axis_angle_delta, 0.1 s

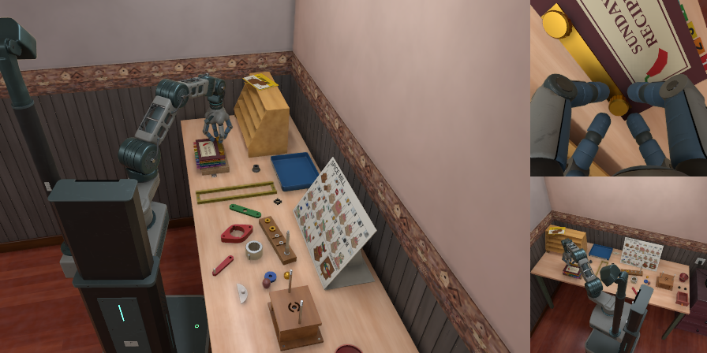R 655 -259 101, 0 0 -100, 92 40 0, 36, tips 0 -28 157, 27 0 157, 0 27 157, -27 0 157. Base. Camera -1056 -432 1184, 79 -2 -61, -2 -100 1

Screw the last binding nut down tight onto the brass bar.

position: 0.0 0.0 0.0; rotation: -0.02 0.00 1.00 27.5; gripper: 3.7; thumb: 0.0 -0.1 0.0; index: 0.0 0.0 0.0; middle: 0.0 0.0 0.0; ring: -0.1 0.0 0.0
base: 0.0 0.0 0.0
